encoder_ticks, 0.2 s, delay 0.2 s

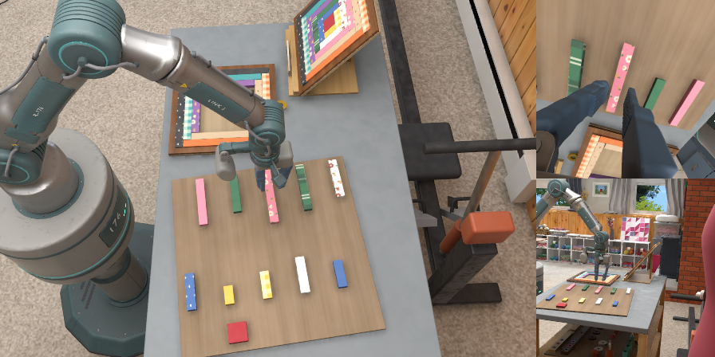R joints -12 35 105 -1 43 -96, 543 107 82, -6 -2 -100, -94 -32 6, 28. Torso joints 220. Base. Camera 693 -458 1163, -12 47 -88, 98 18 -4
1912,2448,3245,2039,2536,953,28,220,0,0,2048

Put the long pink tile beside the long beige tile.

1913,2482,3248,2038,2499,953,28,220,0,0,2048
